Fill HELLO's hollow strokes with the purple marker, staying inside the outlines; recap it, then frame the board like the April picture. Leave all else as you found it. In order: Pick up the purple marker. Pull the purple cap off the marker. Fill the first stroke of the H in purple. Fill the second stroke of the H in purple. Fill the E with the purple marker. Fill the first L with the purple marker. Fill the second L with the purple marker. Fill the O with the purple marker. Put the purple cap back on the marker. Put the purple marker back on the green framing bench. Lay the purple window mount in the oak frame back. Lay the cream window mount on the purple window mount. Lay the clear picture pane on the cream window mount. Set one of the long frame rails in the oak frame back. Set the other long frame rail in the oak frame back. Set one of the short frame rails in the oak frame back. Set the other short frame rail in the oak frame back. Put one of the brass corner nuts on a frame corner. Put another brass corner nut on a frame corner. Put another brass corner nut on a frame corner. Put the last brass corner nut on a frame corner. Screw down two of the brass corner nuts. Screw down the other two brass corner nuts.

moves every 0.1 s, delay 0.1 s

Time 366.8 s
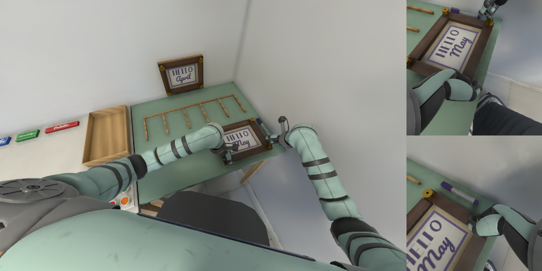C557 R570641331433570523574560532000t529555586i517535554m505533553e596610241 L522641302520571433465441427000t529446586i518464554m504466554e436610291 E512553

R496503486 L503503514
R491503490 L509503510
R487504496 L513503503
R486504503 L513503496m500497504
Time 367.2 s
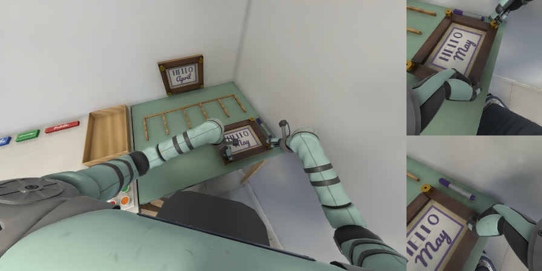C557 R567641327434571523574559532000t529555586i517535554m504535555e596611238 L526641306520571433465441427000t529446586i518464554m505467553e440609293 E512553

R488504510m501501502 L510503489
R494504514 L504503486
R502504514m501501502 L496503486
R508504509m501501502 L490503489
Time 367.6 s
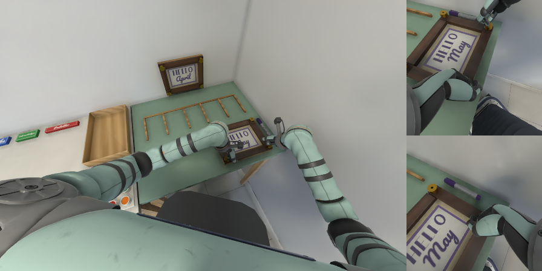C557 R566641332433571523574559531000t529555586i517535554m505534554e594611243 L527641301520571433465441427000t529446586i518464554m504466555e440610291 E512553

R512503503 L486504495
R513503496 L487504503
R510503489 L490504509
R504503486 L496503513
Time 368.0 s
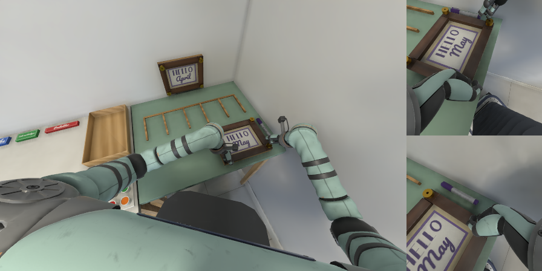C557 R570641331433571523574560532000t529555586i517535554m505533553e596610241 L523641302520571433465441427000t529446586i518464554m504466554e436610291 E512553

R496503486m500503503 L503503514m501498503
R490503490 L509503510e512500502
R487503496 L513503503
R487504503m500501502 L512503496
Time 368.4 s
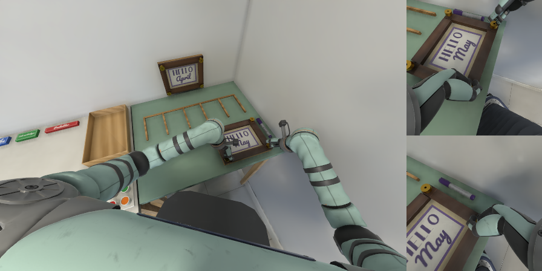C557 R567641327433571523574559532000t529555586i517535554m505535554e596611238 L526641306520571433466441427000t529446586i518464554m505466553e440609293 E512553

R489504510 L509503489
R494504513m499501502 L503503486
R502503513 L496503486m499498503
R508503510 L491504489
